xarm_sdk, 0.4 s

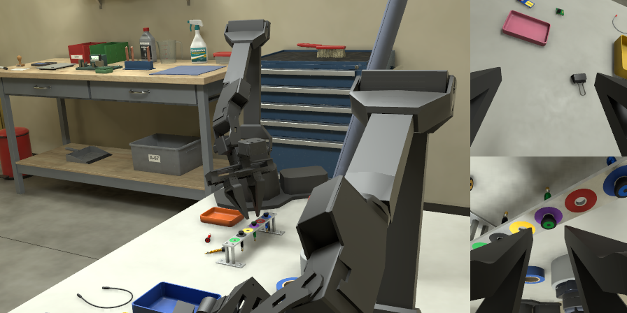R 111 -176 73, -16 47 -87, -94 -34 0, 22. L 308 546 199, 64 -52 -57, -47 -85 24, 66. Camera 289 1048 551, -12 -95 -27, -99 14 -6
right.set_servo_cartesian([111.4, -176.1, 72.9, -179.7, 29.8, -70.2])
right.set_gripper_position(289)
left.set_servo_cartesian([308.2, 546.0, 199.0, 157.5, -52.0, -11.1])
left.set_gripper_position(850)

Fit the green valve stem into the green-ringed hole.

right.set_servo_cartesian([111.6, -173.1, 59.7, -179.8, 29.8, -70.4])
left.set_servo_cartesian([308.3, 546.0, 199.2, 157.5, -52.1, -11.1])
